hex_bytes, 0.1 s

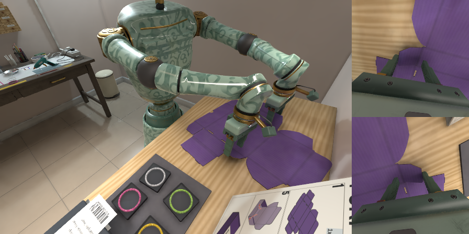R 167 436 356, -11 99 -9, -79 -14 -60, 62. L 370 435 507, 11 99 8, -79 14 -60, 62. Base. Camera 475, -4 63 77, 100 7 0

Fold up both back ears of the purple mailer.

80185D83B9028058067287FD7A18406FD7FC7FD727800800800
